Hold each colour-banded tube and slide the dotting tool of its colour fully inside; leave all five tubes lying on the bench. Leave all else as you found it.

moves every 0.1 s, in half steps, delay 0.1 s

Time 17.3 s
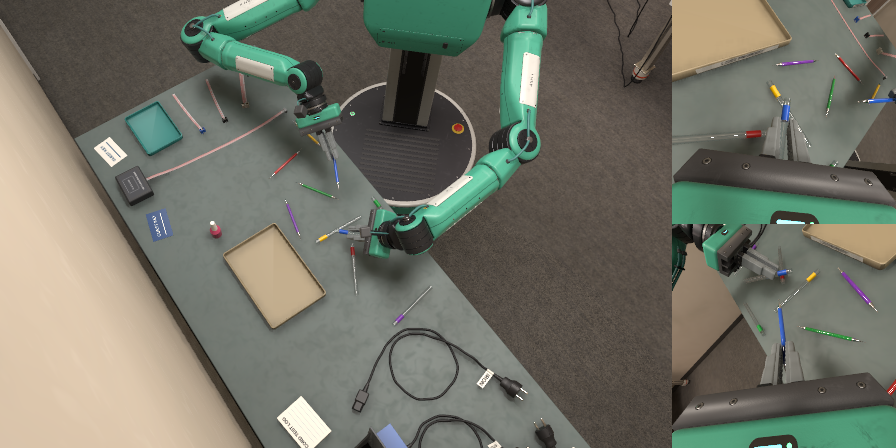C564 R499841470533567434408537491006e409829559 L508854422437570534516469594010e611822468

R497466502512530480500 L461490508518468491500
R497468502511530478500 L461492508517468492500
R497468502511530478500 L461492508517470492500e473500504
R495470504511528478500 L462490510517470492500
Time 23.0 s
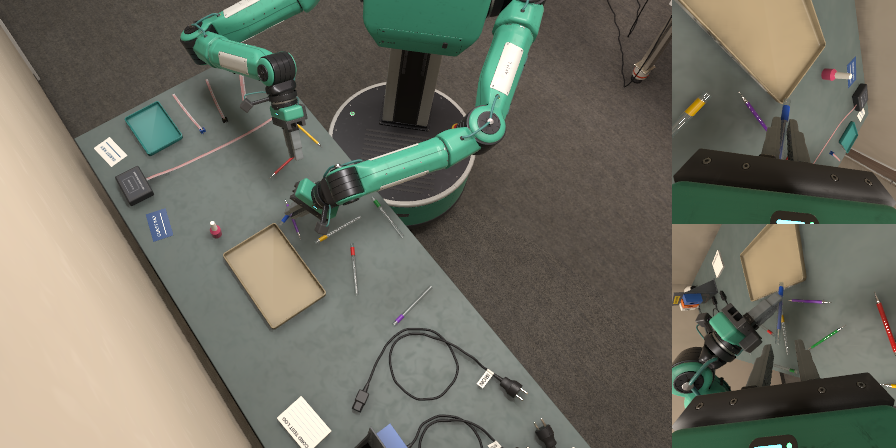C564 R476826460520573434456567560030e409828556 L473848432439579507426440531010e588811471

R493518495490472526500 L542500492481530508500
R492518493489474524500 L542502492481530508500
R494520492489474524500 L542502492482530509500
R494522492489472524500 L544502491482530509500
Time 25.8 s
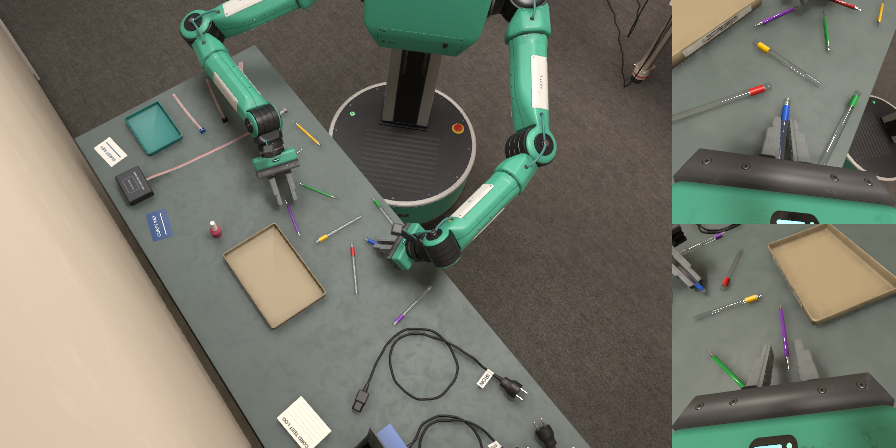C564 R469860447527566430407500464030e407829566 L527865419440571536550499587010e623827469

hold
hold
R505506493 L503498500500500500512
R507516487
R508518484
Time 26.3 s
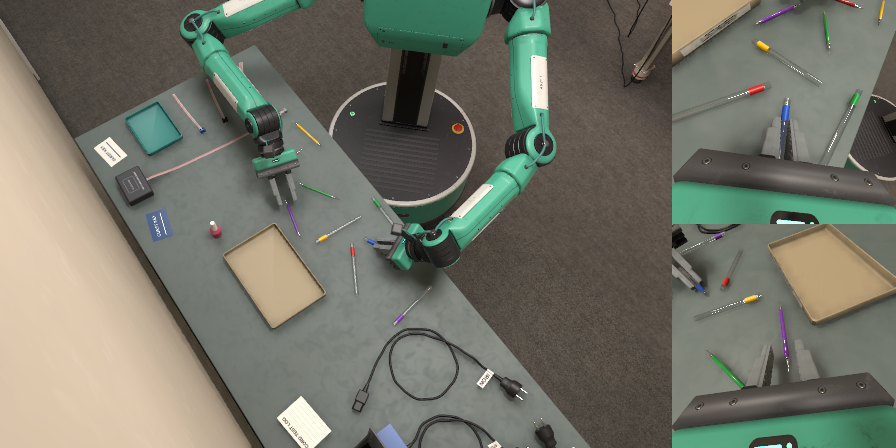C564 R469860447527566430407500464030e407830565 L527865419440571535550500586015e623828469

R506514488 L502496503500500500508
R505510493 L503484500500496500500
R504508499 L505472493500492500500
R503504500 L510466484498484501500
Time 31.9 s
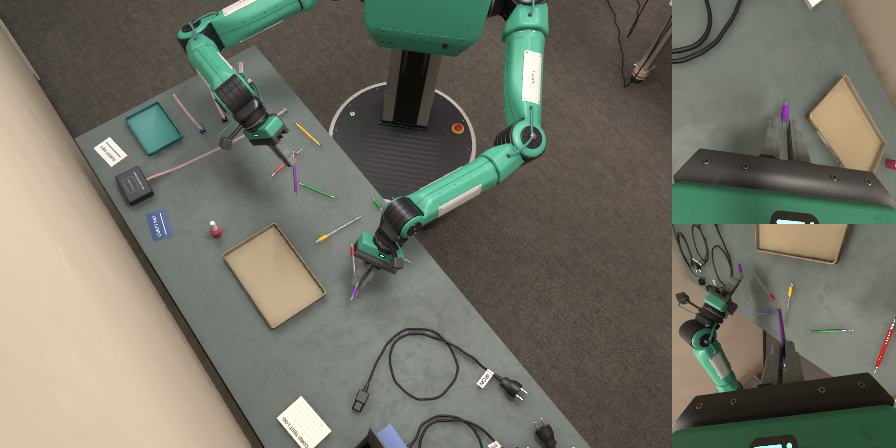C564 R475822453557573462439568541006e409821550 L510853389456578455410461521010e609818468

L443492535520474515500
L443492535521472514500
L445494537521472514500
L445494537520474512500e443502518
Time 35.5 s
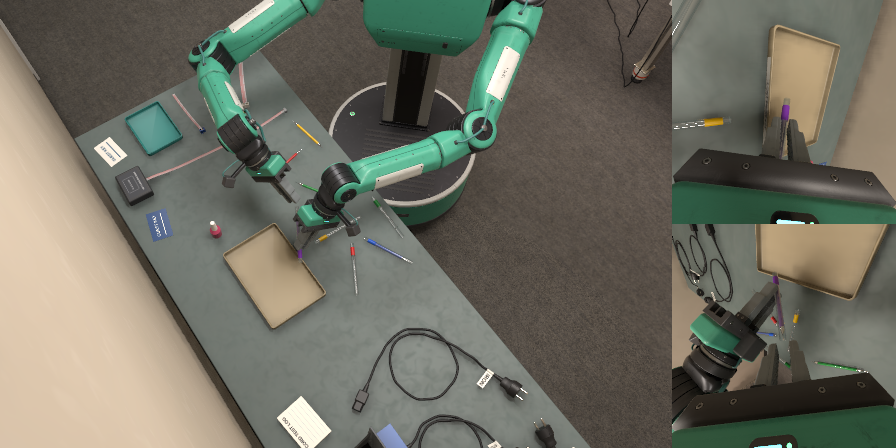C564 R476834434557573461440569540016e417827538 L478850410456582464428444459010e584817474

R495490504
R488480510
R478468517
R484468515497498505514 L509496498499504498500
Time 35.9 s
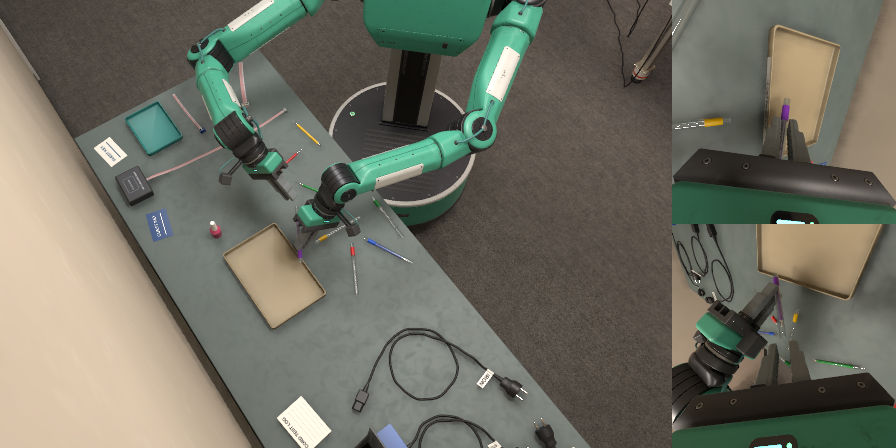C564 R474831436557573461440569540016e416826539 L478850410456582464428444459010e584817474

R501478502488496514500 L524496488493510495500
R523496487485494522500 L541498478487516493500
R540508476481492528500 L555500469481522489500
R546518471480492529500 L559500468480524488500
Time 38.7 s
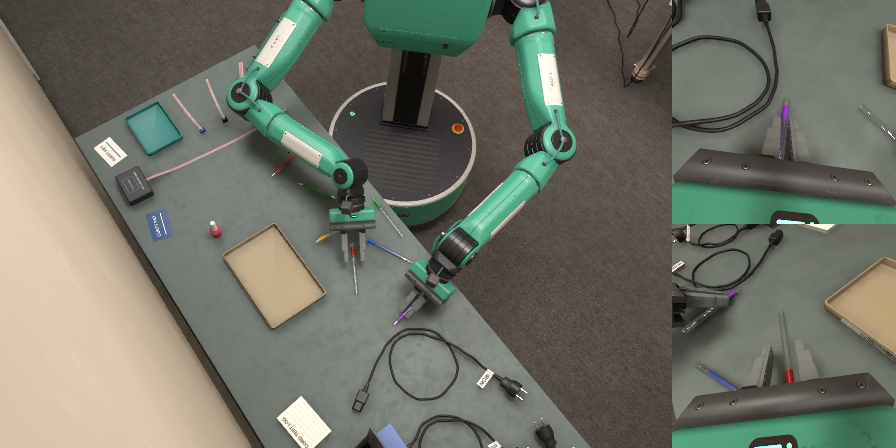C564 R513860405506563423400500492030e443835513 L543865372450571451431501572010e634824469

hold
hold
hold
R498498501
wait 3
R501506489 L500498503500500500512
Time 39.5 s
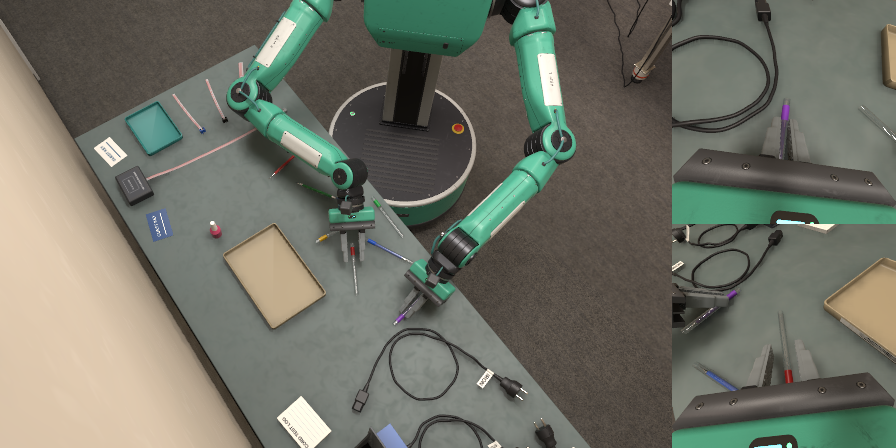C564 R512860405506563423400500492030e443835513 L543865372450571451431501572010e634824469

R503514475
R506518472
R503516478501500502500
R502512486
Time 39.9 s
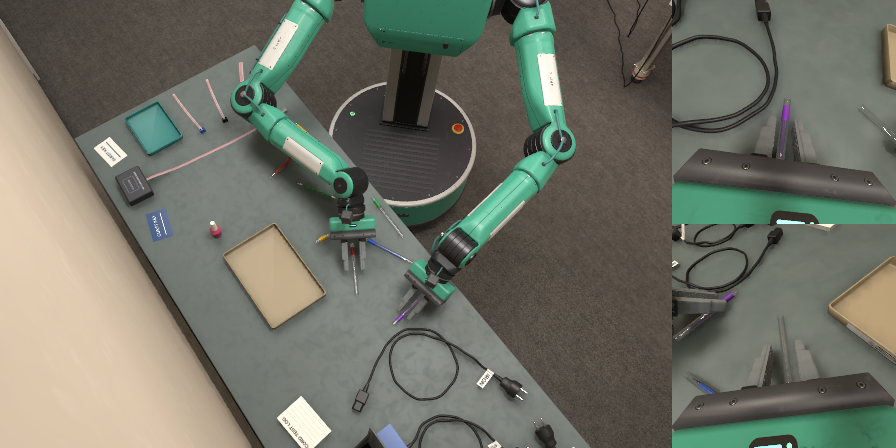C564 R513864400506564423400500492030e446836510 L542865372450571451431501572022e633824469

R501508494
R502504499
R501502502
hold
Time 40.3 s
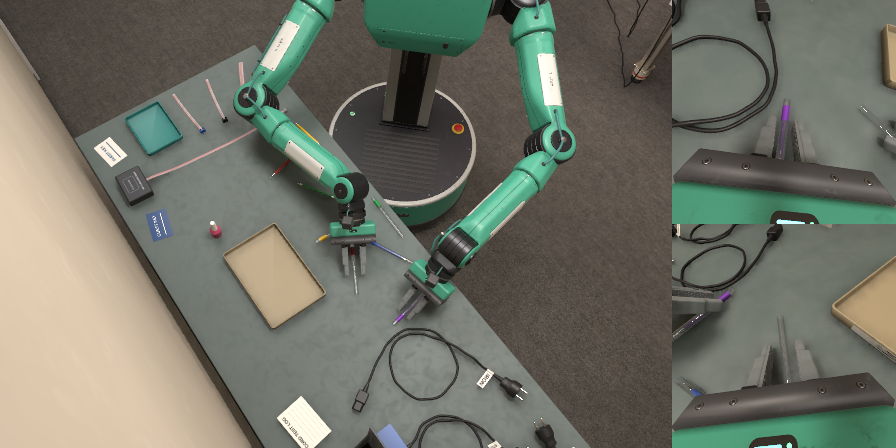C564 R513865399506563423400500492030e447836510 L542865373450571451431501572022e633824469

R500500503500500500478
hold
hold
R500500500
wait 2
L498490507500500500508
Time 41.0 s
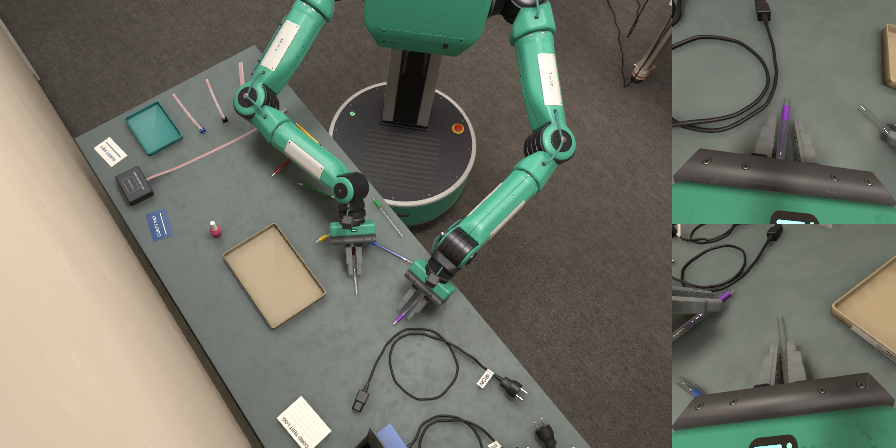C564 R513865399506563423400500492010e447836510 L542865373450571451431501572022e633824469

L492478516
R498492501500498500500 L483470534
R495478504 L470468555
R482462507502494499500 L458472572500498500500
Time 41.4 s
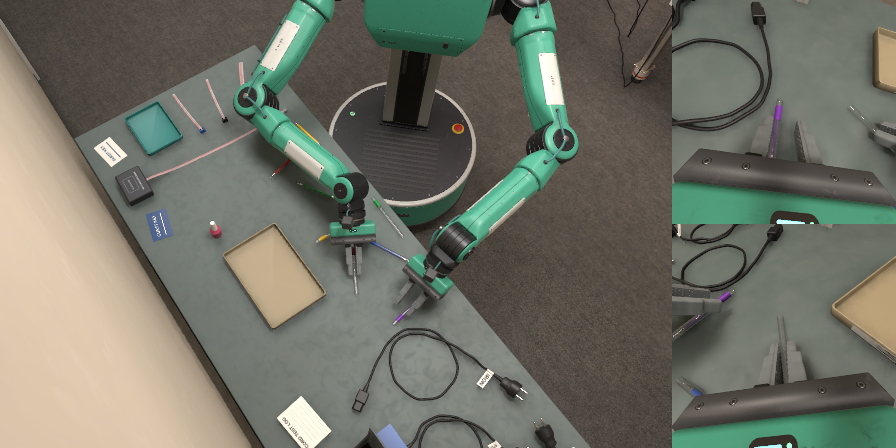C564 R513865399506564423400500492010e447836510 L540862376450571451430501572030e635823469

R462450510503486498500 L449474587
R440450515503478495500 L444480596
R425456524502472493500 L442484595500498500500
R417462533499468493500 L444488593
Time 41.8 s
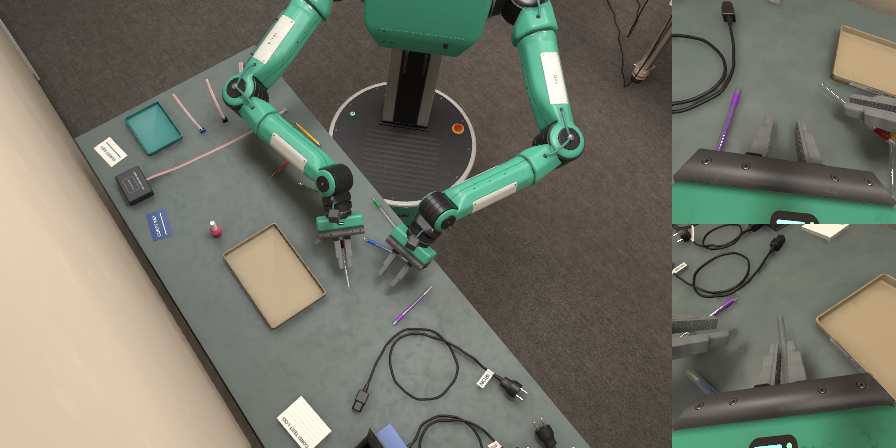C564 R505856400515565425402502482010e438830514 L530856394451571450430501571030e638822469

R412470540497466493500e424472568 L442488595
R415476545493466491500e431478573 L442490595500500500500
R418478551488466492500 L444494596500498500500
R420484556485466491500 L444496596
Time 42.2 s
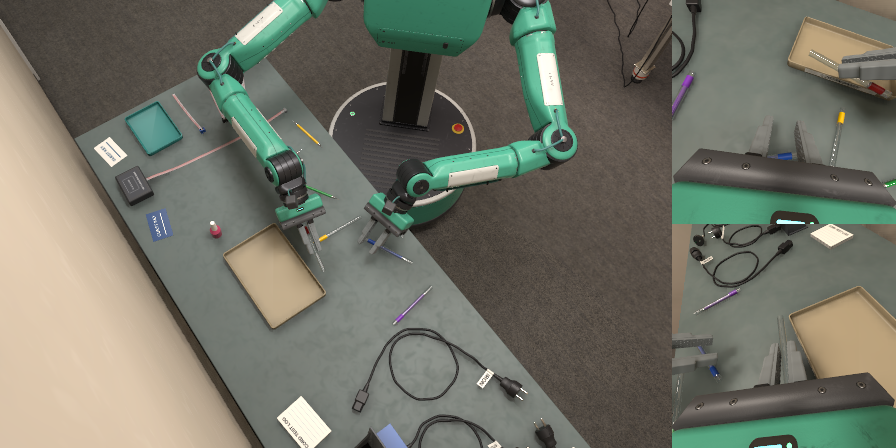C564 R486849409537561430409507459010e422824529 L518854414451571449429501570030e634824469

R423486561484468490500 L442494595
R430490563483470488500 L444494593
R436490564482472487500 L445498595500498500500
R445492559482474487500 L445500595
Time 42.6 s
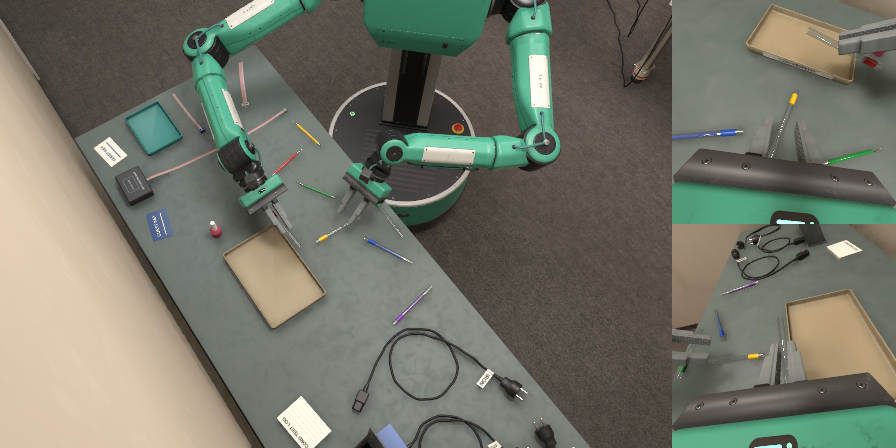C564 R469846421557550435422507438010e412826547 L505853435451571448428501569030e624827469

R459494545486480488500 L444500593500498500500e435506506
R477498529491488492500 L444500593
R494498512 L444502593
L444504593500498500500
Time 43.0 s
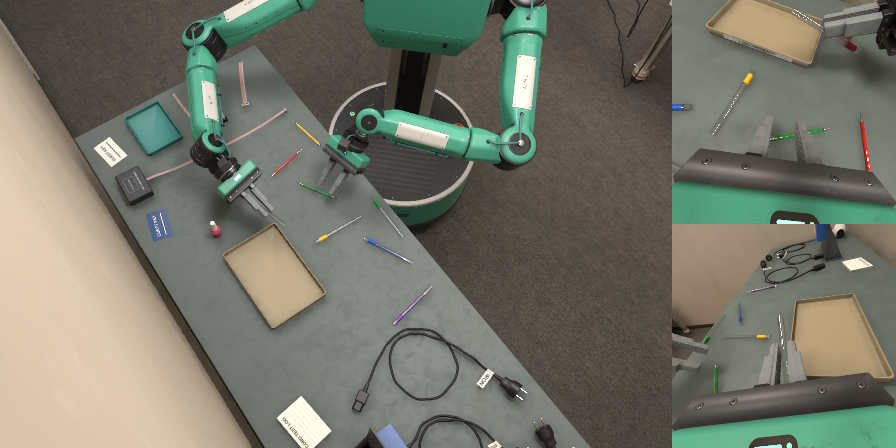C564 R459845431570537439433506426010e410830557 L492853456452570447427501568030e610829471

L442506595
L444508591e422506524
L446514586e424480517
L454516570500498500500e436478516
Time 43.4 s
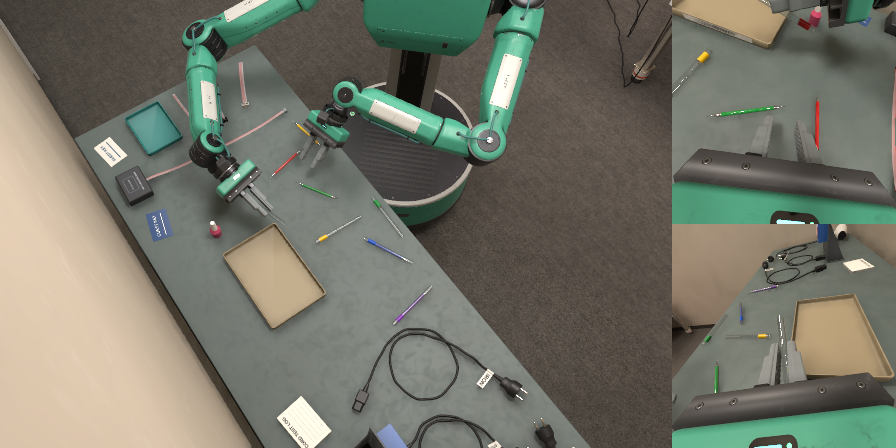C564 R459845432570537439433506426010e410830558 L478856478453570447426501567030e589830476

L466520547e456490515
L483518524e476494509
L496506511e493492501
hold
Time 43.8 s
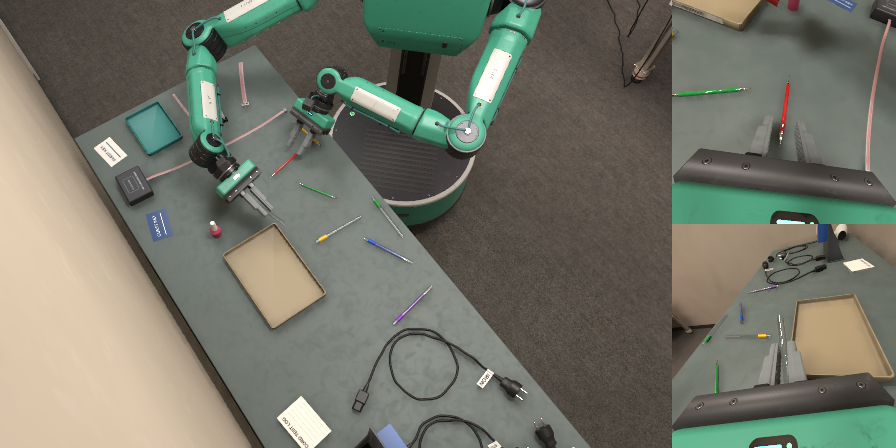C564 R459845432570537439433506426010e410830557 L472860487453570446425502567030e582828478

hold
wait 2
L503498500
L504498499
hold
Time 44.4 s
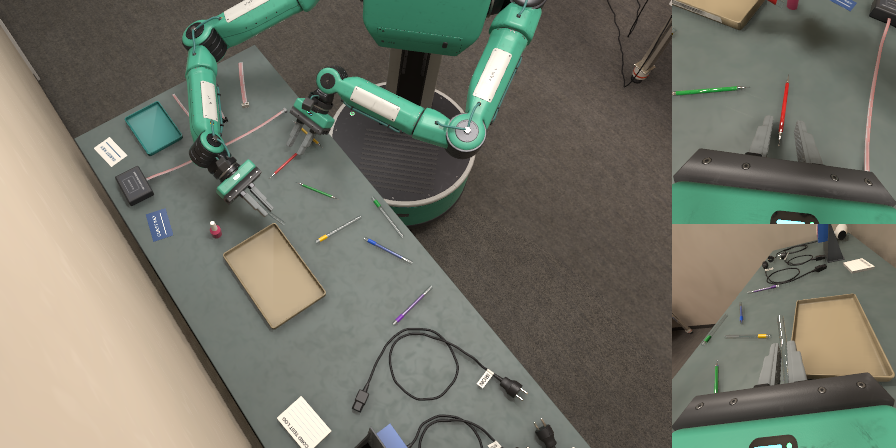C564 R459845432570537439433506426010e410830557 L472860487453570446426502567030e582827478

L503498500
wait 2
R486500521495494497500 L495506494498500501500
R468504541490488490500 L490514488
R455506556485484484500 L488518489
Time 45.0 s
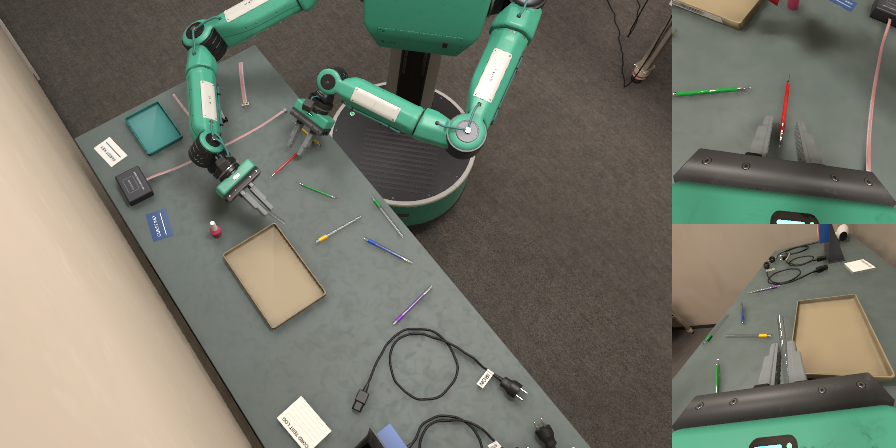C564 R458845433572535440434506425010e409831559 L472860486453570446426502567030e582828478

R453504566481480482500 L494516492
R461500560482480484500 L496512495
R472496548485484484500 L500508497
R490492529488488489500 L503504500
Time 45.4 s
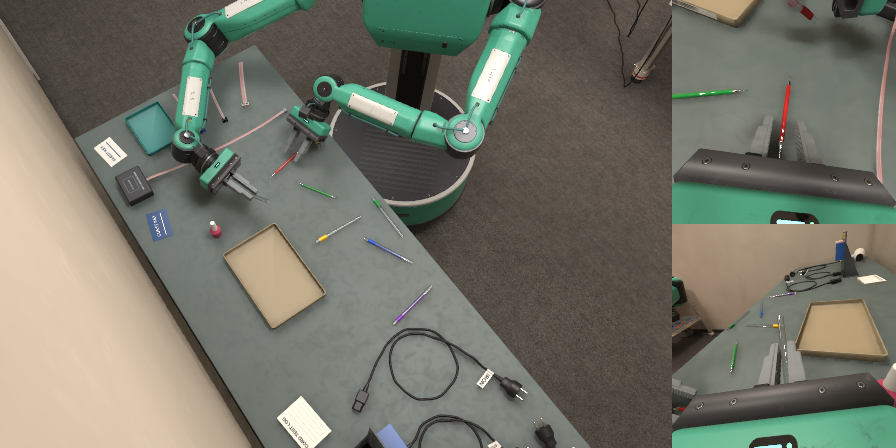C564 R448847446583519447445503416010e409836568 L469864484453570446426502567030e582829479

R503488513492492493500
R507490505 L501500502
R502494503499498498500
hold
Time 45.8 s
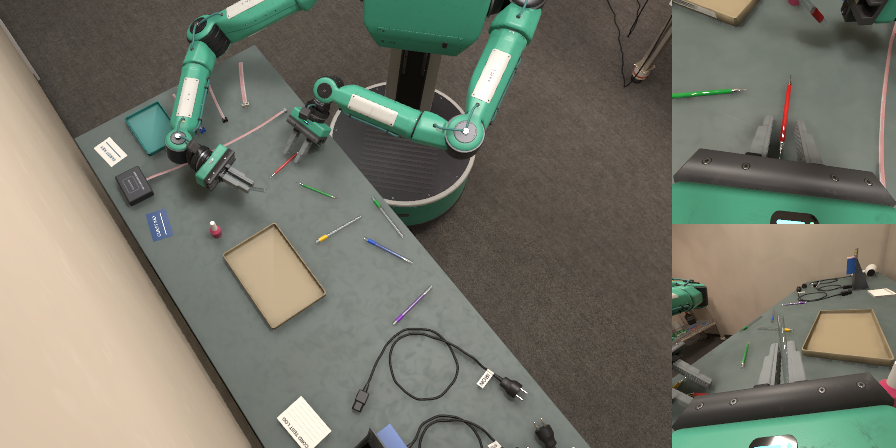C564 R447845450586510451451501413010e410838569 L469865484453570446426502567030e582829479

L501500502500500500470
hold
hold
hold
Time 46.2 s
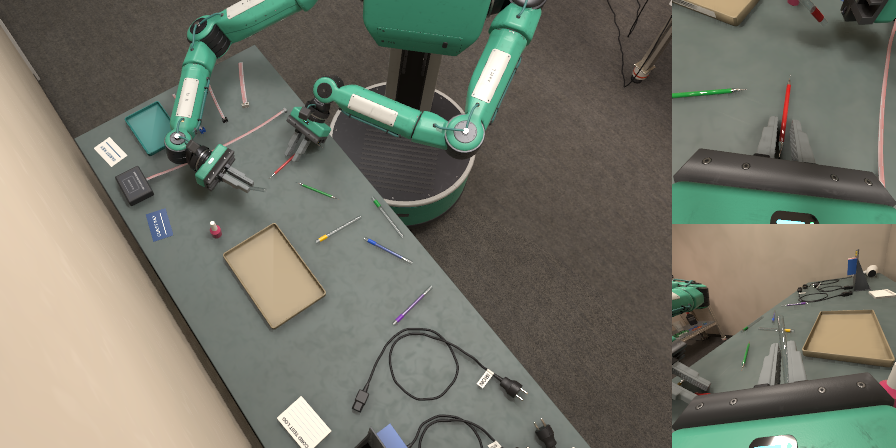C564 R447845450587510451451501413010e410838569 L469865484453569446426501567007e582829479

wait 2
L502498499
L503486498497504500500
L502472493496506498500
L504460486492512493500
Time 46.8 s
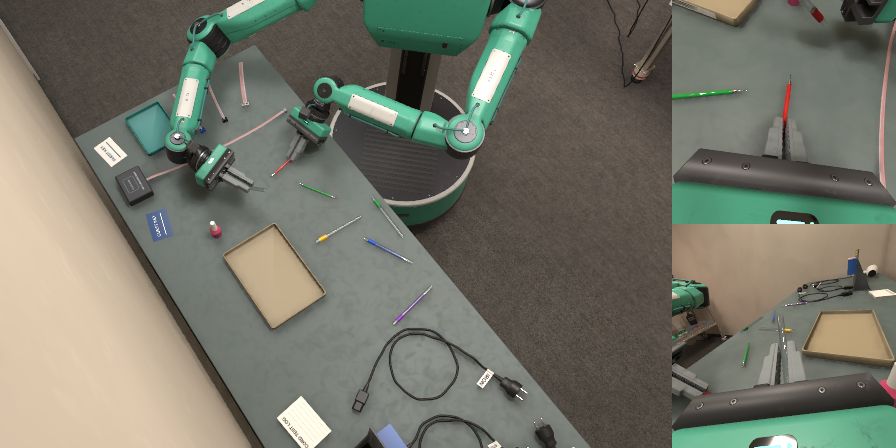C564 R447845450587510451451501413010e410838569 L469863483452569446427503568005e582828478

L507454479487518490500
L507454474484524490500
L506458469483526488500
L507460467482528487500
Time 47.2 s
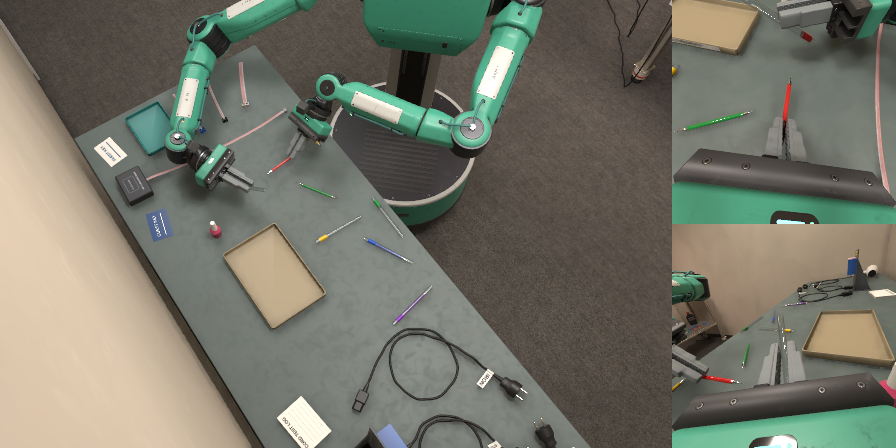C564 R447845450587510451451501413010e410838569 L470855479450568446436513576005e585821475

L509462467482528487500
L508466468482528487500
L508468468482528487500
L508470468483528485500
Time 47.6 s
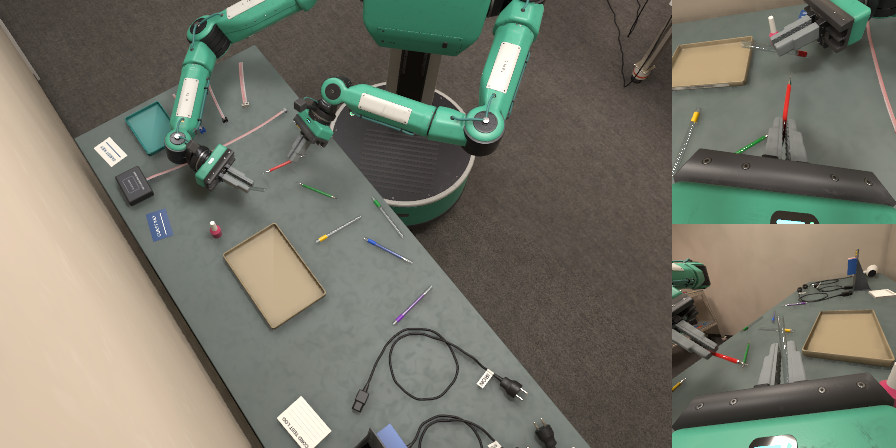C564 R447845450587510451451501413010e410838569 L471848471446566448456530584005e590810471

L509470467483526485500
L509470470482526487500
L509472470482528487500
L508474468482528487500
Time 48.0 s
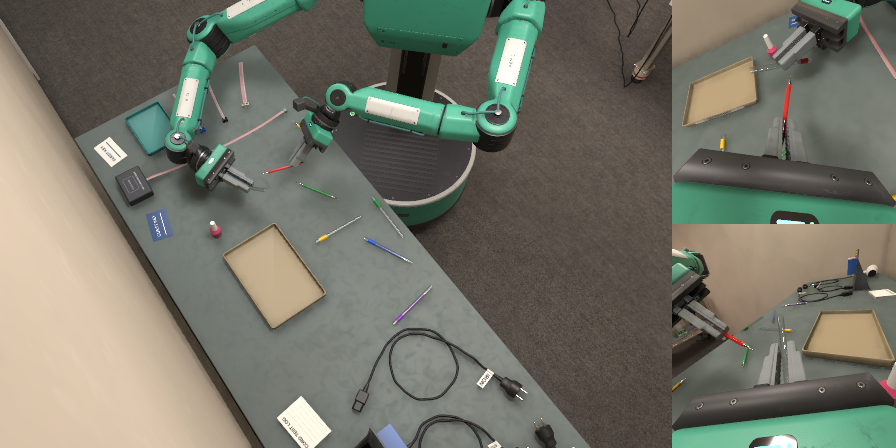C564 R447845450587510451451501413010e410838569 L473842464443566451478545586005e595801468

L508474468482528487500e517458496
L509474470482528487500
L509474470482528487500
L508474468482528487500
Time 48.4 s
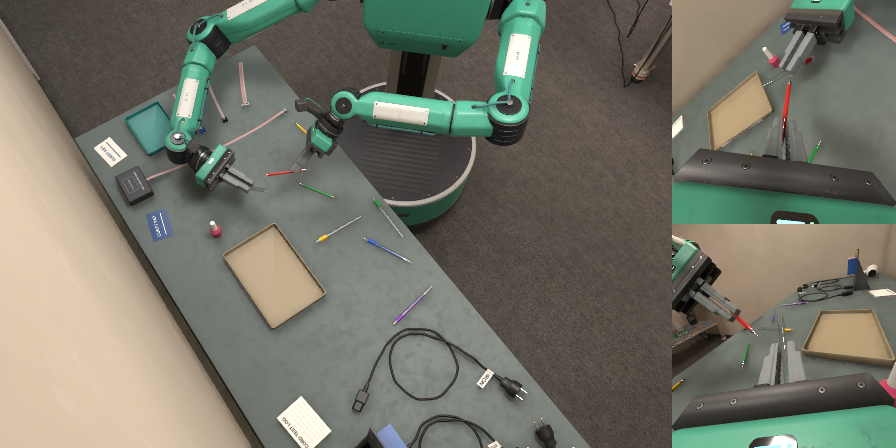C564 R447845450587510451451501413010e410839569 L474836456439565455505560580005e600790467

L508478468482526487500
L508478471482526487500
L508478471482528487500
L509478470482528487500
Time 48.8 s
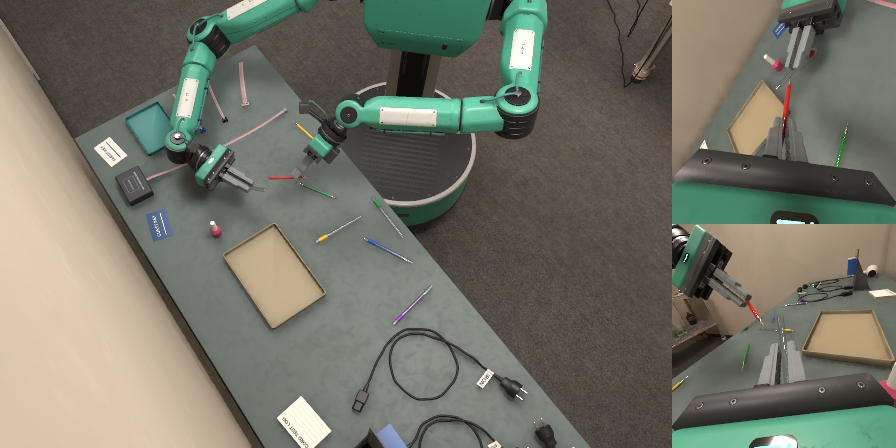C564 R447845450587510451451501413010e410839569 L475832449438566458524568570005e602785467

L508478468482526487500e504474502
L506480469482528487500e500472503
L506482469480528485500e500482503
L508482471480528485500
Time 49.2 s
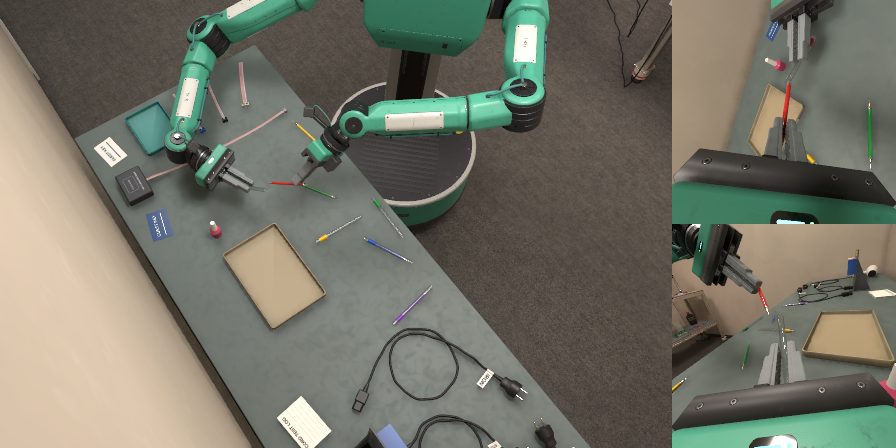C564 R447845450587510451451501413010e410838569 L476828442436567462545572552005e604779468

L506482472483526485500
L503486475484524487500
L501490482485522491500
L497494490489516493500
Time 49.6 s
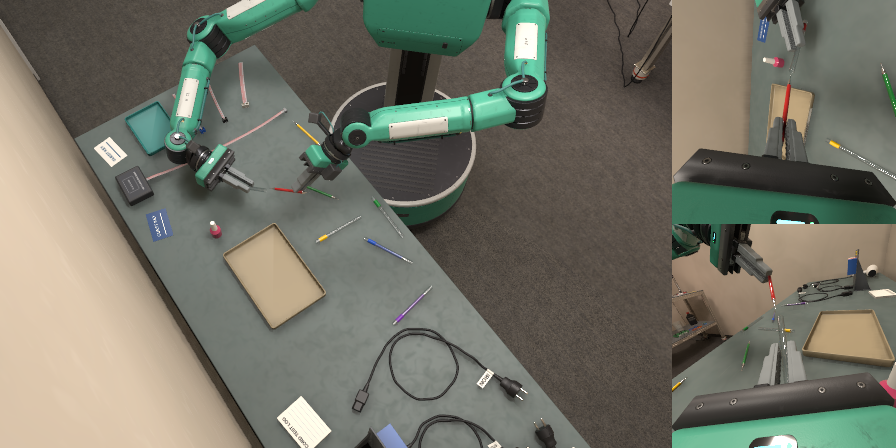C564 R447845450587510451451501413010e410838569 L477824435437570467563571530005e604778468

L496498495493508495500
L497500500496504498500
hold
hold
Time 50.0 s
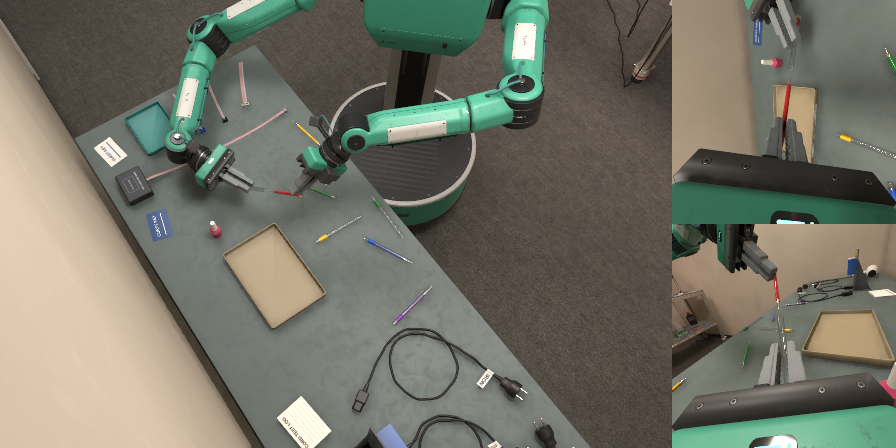C564 R447845450587510451451501413010e410838569 L475824434437570468567571523005e602778468

L504498502500500500500
hold
hold
R504498502
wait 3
L495500507
L488504510
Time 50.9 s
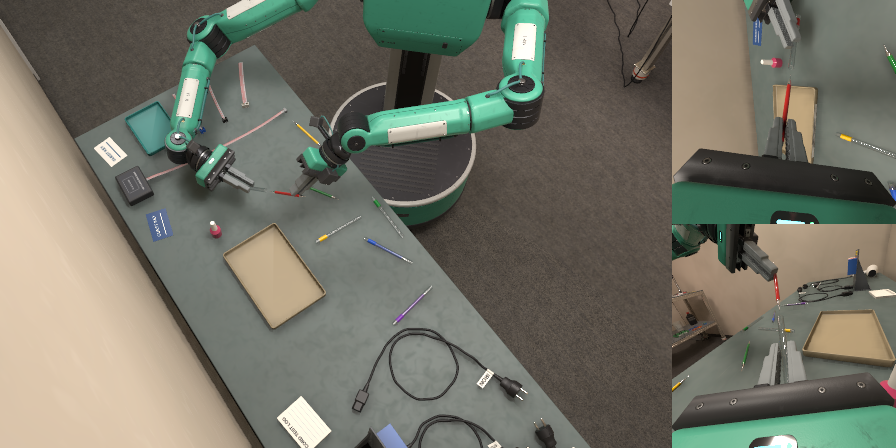C564 R447845450587510451451501413010e410838569 L476825433437570468567571523005e602778468

L488508510
L488508510500502500500
L488508510
L486508511500500500500
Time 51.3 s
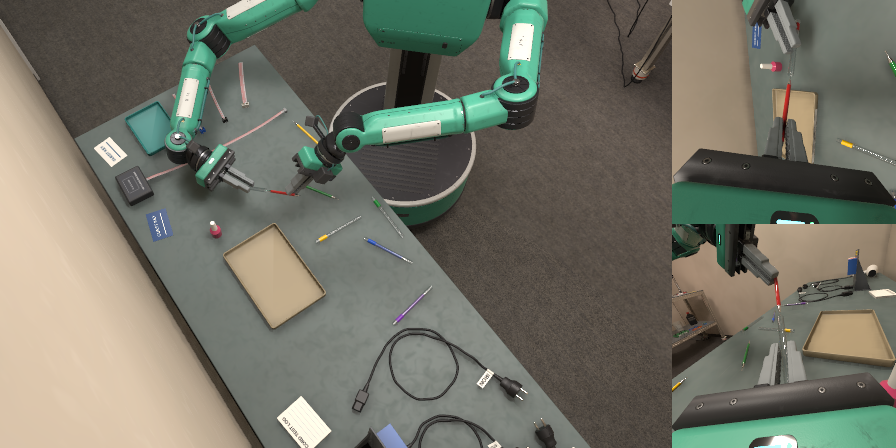C564 R447845450587510451451501413010e410838569 L472826435437571468567570522005e599779469

L484510512
R502496503 L481514515
L477518516
L474520518
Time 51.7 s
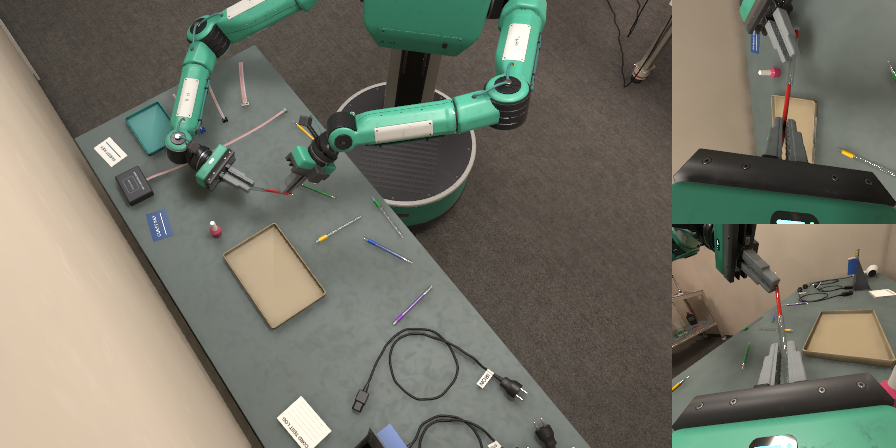C564 R447845450587510451451501413010e410838569 L468829437437571468567570522005e595780470

L472522520
L472520520
L475516517
L483510514
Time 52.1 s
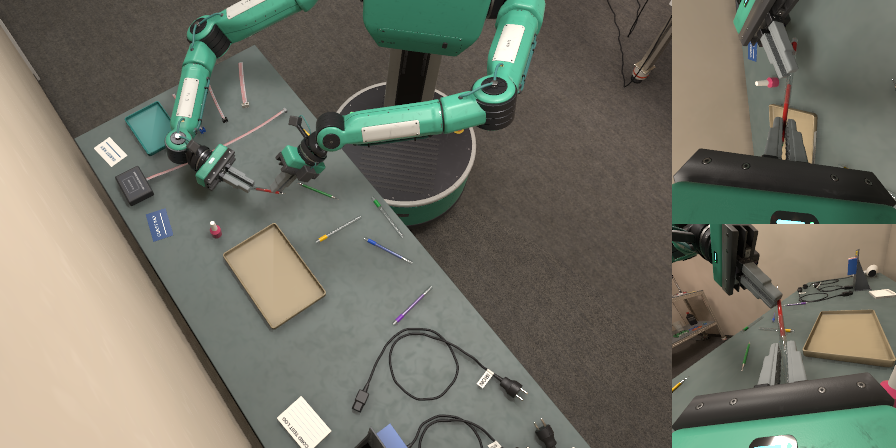C564 R447845450587510451451501413010e410838569 L462834441437571468568570522005e589783471

L493504508
L501500504
hold
hold
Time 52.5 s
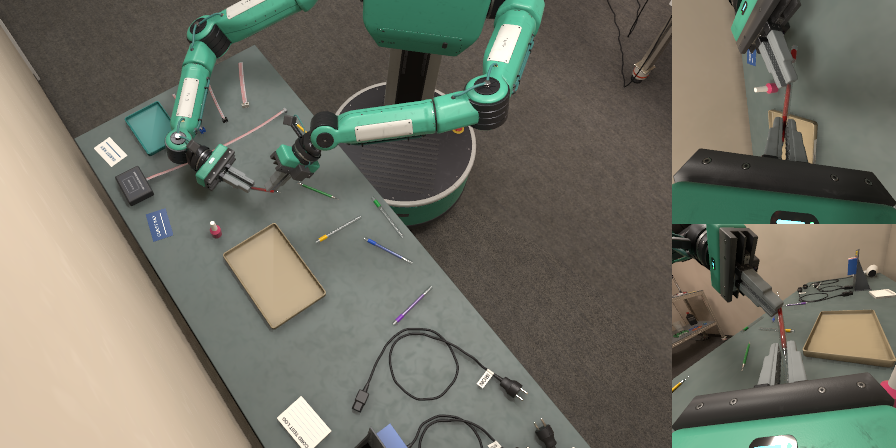C564 R447845450587510451451501413010e410838569 L459836443437571468567570522005e586784472

L502498503500500500510
hold
hold
hold
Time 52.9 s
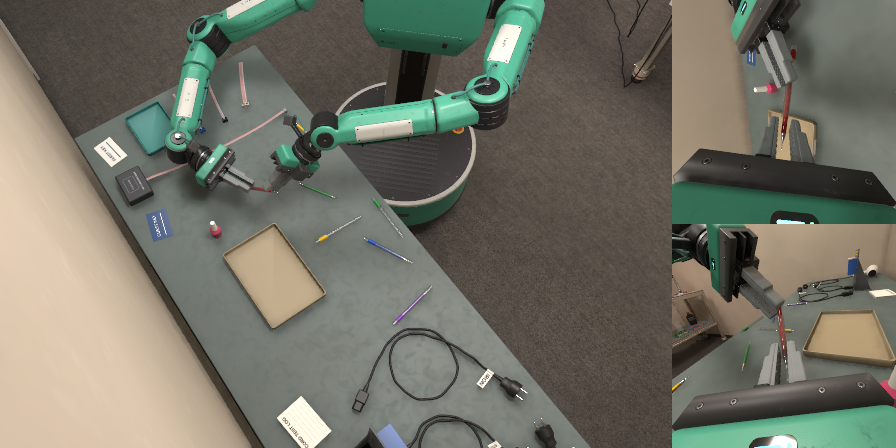C564 R447845450587510451451501413010e410838569 L459836443437571468568570522015e586784472

hold
L508492504
L513486507
L524474511
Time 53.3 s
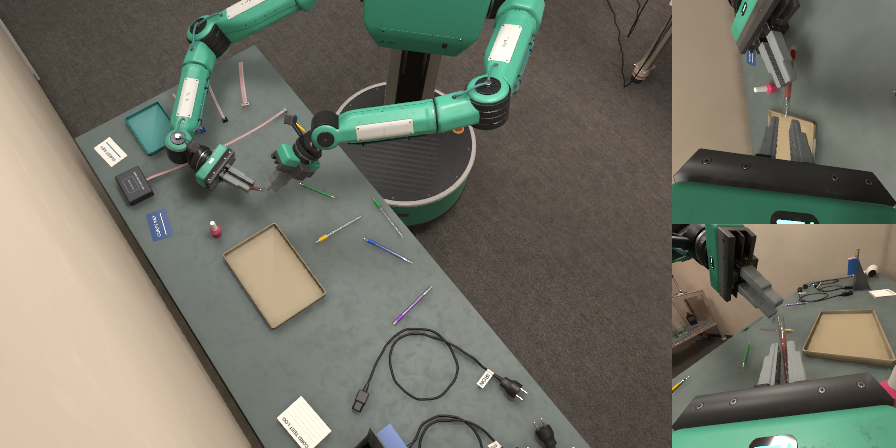C564 R447845450587510451451501413010e410838569 L460835443437571468567570522015e588783472

R506498501501500502500 L537464514500500500514
R518498491505506506500 L556464499500496500500
R532498479510510512500 L572472478500490500500e558472489
R549500468515514519500 L586482457500486500500
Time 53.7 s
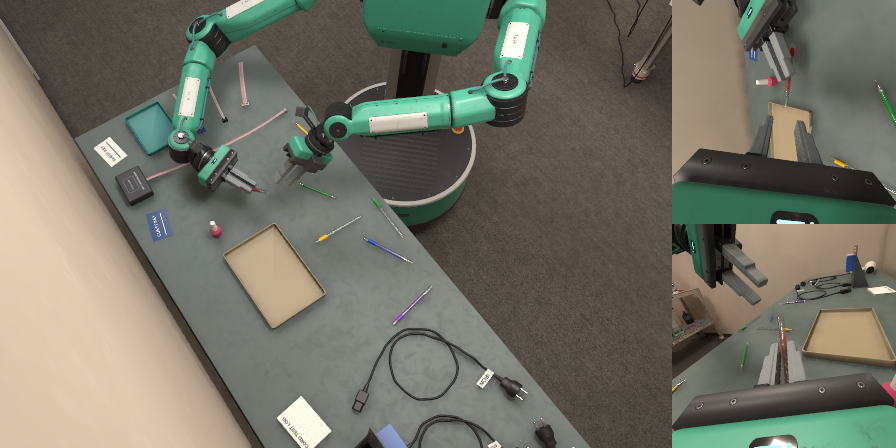C564 R450845447584516449448502415010e409837569 L472829442438571466567570525029e598777469

R559502458520520522500 L590490443500486500500
R565504453522522521500 L594498435500484500500
R567504452522524521500 L593500434500484500500
R572506450522524521500 L590502430500482500500
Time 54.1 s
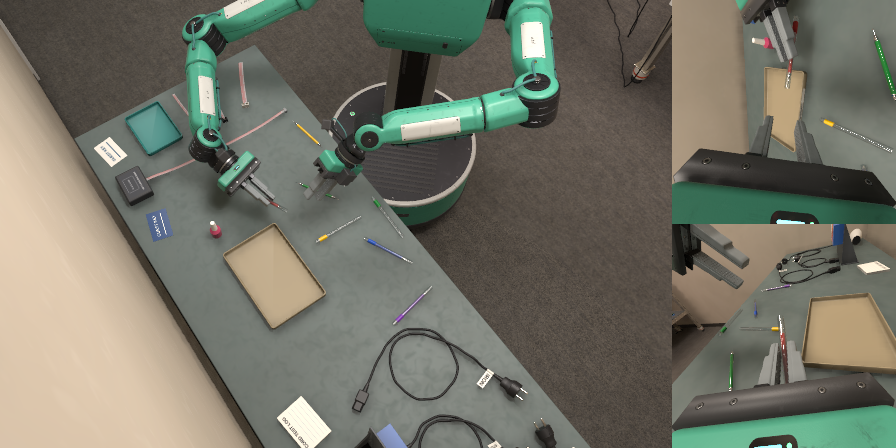C564 R464847437572538441435506424010e408830561 L491828428442570459563571532029e615775467

R574508449521526519500 L589502432500482500500e554500498
R577510443519528518500 L587504430500484500500
R581510441518528516500 L587504430500484500500
R583512441516528513500 L586506429500482500500
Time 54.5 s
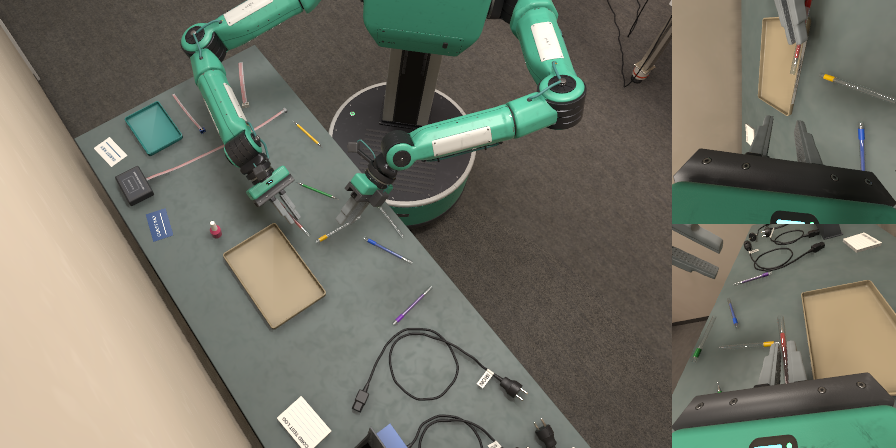C564 R478849426556553436422507438010e411825549 L508829414447570452559571539029e624775467

R583514441513530510500 L583506431500482500500
R582516439510532510500 L572506443499486498500
R579518442506530508500 L556504455499490498500
R576522447502528506500 L531500475500494500500
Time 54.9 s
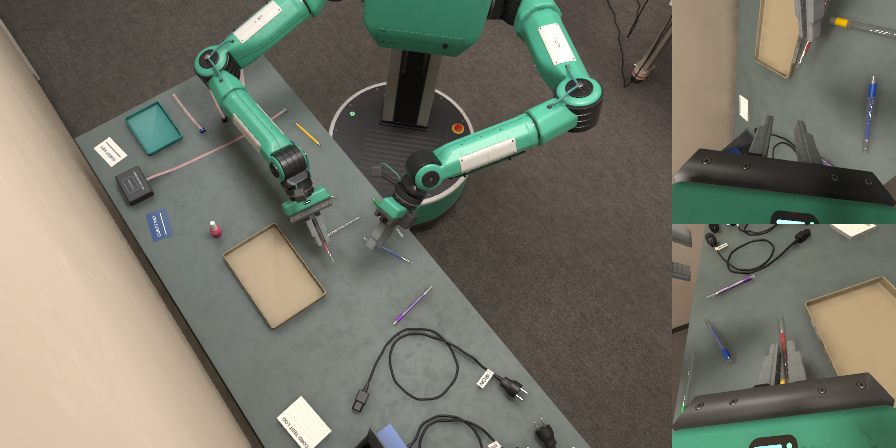C564 R498853411534563431409505459010e425826525 L525831399454571446554570546029e635778467

R566526455501526504500 L511498494
R554526462499522506500
R546528468497518505500
R535528477497512502500
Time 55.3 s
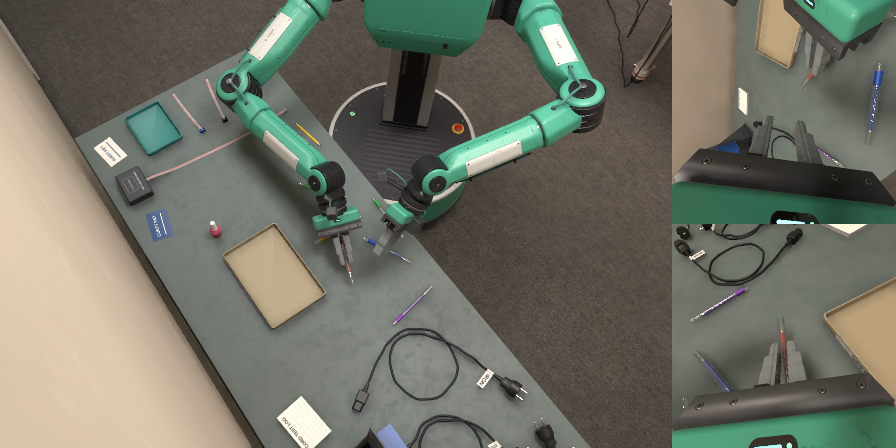C564 R509858402522564426404502473010e436830515 L527831398454571446553570547029e636778467

R524526486498508501500
R512522493498506501500
R507516499
R501508502
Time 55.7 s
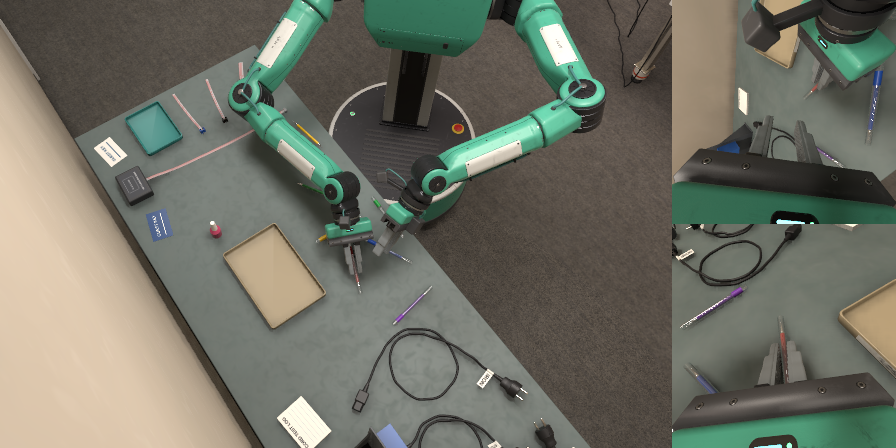C564 R514864399517563424402500479010e444834511 L527831398454571446553570547029e636778467

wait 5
R498500501 L500498503
hold
hold
hold
R500500503500500500512
hold
